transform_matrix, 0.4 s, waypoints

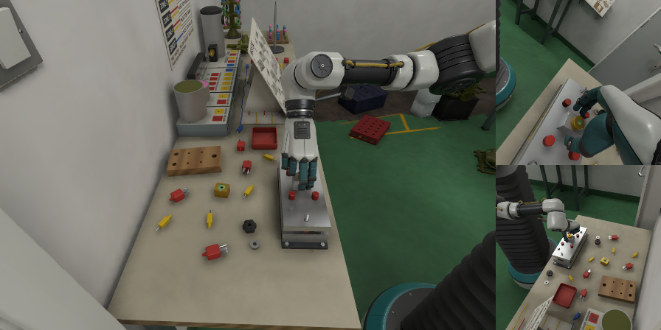R 440 -393 104, 0 0 -100, 37 93 0, 45, tips 15 17 124, 24 77 126, 6 77 125, -10 40 66, -21 39 60. Base. Camera 696 -2 550, -22 -71 -67, -94 33 -4
matrix: -0.929 0.371 0.002 0.440 0.371 0.929 0.004 -0.393 0.000 0.004 -1.000 0.104; gripper: 0.045; thumb: 0.015 0.017 0.124; index: 0.024 0.077 0.126; middle: 0.006 0.077 0.125; ring: -0.010 0.040 0.066; little: -0.021 0.039 0.060
base: 0.000 0.000 0.000

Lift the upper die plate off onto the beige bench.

matrix: -0.929 0.369 0.007 0.440 0.369 0.929 0.000 -0.393 -0.006 0.002 -1.000 0.087; gripper: 0.011; thumb: 0.015 0.033 0.124; index: 0.024 0.062 0.126; middle: 0.006 0.063 0.125; little: -0.021 0.039 0.059
